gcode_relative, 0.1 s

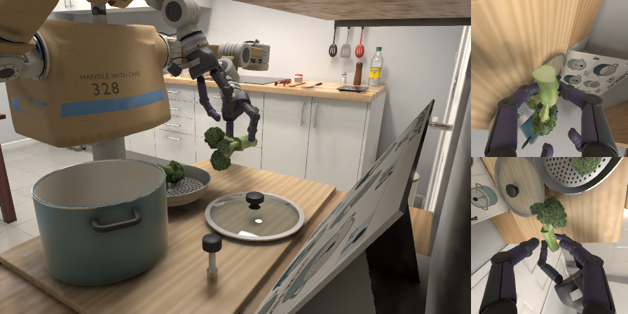R 439 -10 186, 39 10 -92, -88 32 -34, 33, tips 0 -25 146, 0 24 146. L 478 37 115, 61 -52 -60, 72 5 69, 21, tips 0 17 145, 0 -21 146. Base. Camera 870 -644 341, -50 80 -32, 85 53 2

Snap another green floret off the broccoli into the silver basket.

T1 G91 G1 X-0.9 Y0.5 Z-0.7 A-0.4 B-1.3 C0.5 S32.9
T2 G91 G1 X-0.2 Y0.2 Z0.3 A0.4 B1.3 C1.6 S6.8
